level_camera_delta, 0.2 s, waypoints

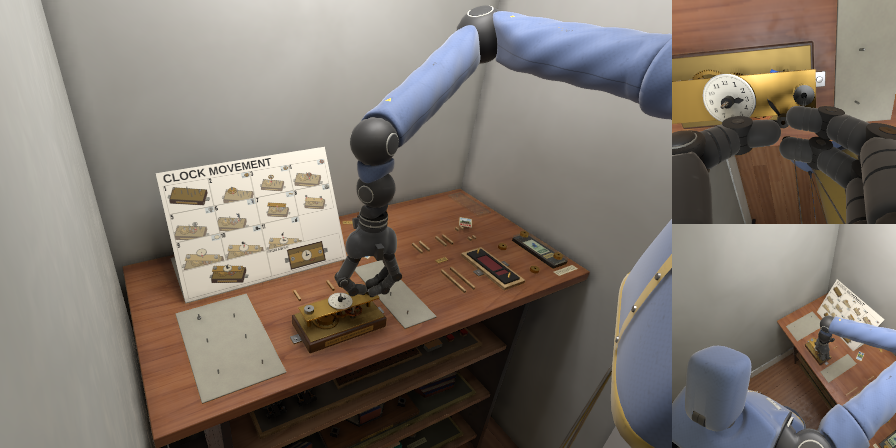R 96 666 790, 1 100 -1, 95 -1 31, 1, tips 0 -15 158, 15 11 160, -15 7 158. Base. Camera 1630, 2 53 85, 100 -4 0

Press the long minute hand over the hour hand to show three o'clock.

R456490492501538501499t500503498i500497498m500500500 B500500500
